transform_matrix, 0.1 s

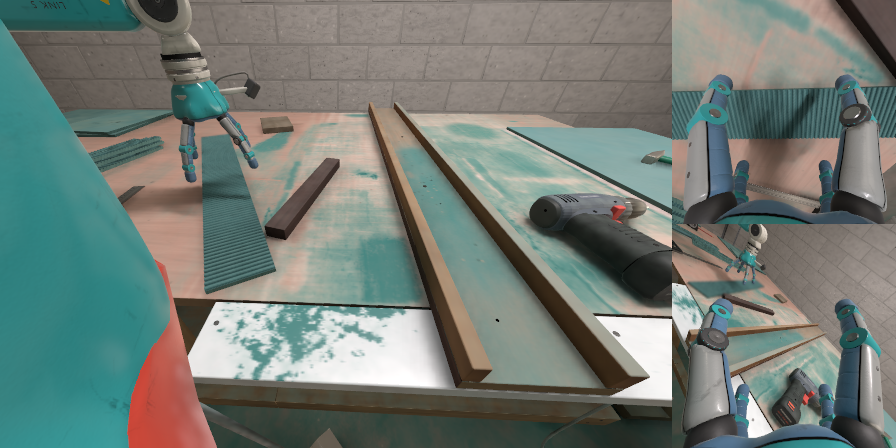R 398 -111 215, 16 98 -10, 98 -17 -14, 126, tips 0 -73 123, 72 0 123, 0 72 123, -72 0 123. L 259 523 78, 7 0 -100, 44 -90 3, 126, tips 0 73 123, 73 0 123, 0 -73 123, -73 0 123. Camera 134 64 244, 54 58 -61, 74 -68 0
right matrix: 0.151 0.976 0.157 0.398 0.077 -0.169 0.983 -0.111 0.986 -0.136 -0.100 0.215; gripper: 0.126; thumb: 0.000 -0.073 0.123; index: 0.072 0.000 0.123; middle: 0.000 0.072 0.123; ring: -0.072 0.000 0.123
left matrix: 0.897 0.437 0.067 0.259 0.438 -0.899 0.004 0.523 0.062 0.025 -0.998 0.078; gripper: 0.126; thumb: 0.000 0.073 0.123; index: 0.073 0.000 0.123; middle: 0.000 -0.073 0.123; ring: -0.073 0.000 0.123

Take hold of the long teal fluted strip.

right matrix: 0.151 0.976 0.157 0.399 0.077 -0.170 0.983 -0.111 0.986 -0.136 -0.100 0.215
left matrix: 0.887 0.461 0.005 0.243 0.461 -0.887 0.003 0.528 0.005 0.000 -1.000 0.066
